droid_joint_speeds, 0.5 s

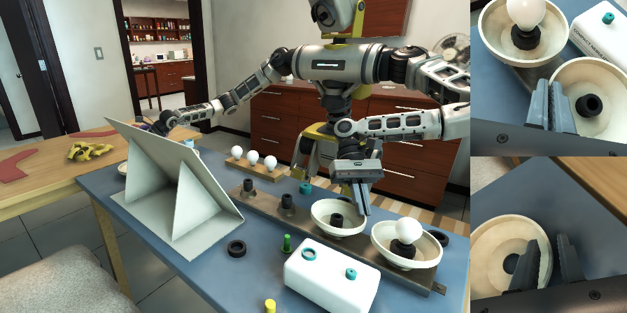R joints 31 45 -19 64 -152 45 26, 606 -534 42, 68 -30 -66, -41 -91 0, 22. L joints 70 51 -98 122 -156 101 118, 445 281 84, 55 50 -67, 68 -74 0, 4. Torso joints 417. Base. Camera 999 422 450, -65 -65 -40, -69 72 -4

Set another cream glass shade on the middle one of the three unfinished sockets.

[0.00, 0.00, 0.00, 0.00, 0.00, 0.00, 0.00, 1.00, 0.00, 0.00, 0.00, -0.01, -0.01, 0.00, 0.00, 0.78, 0.000, 0.000, 0.000, 0.000]
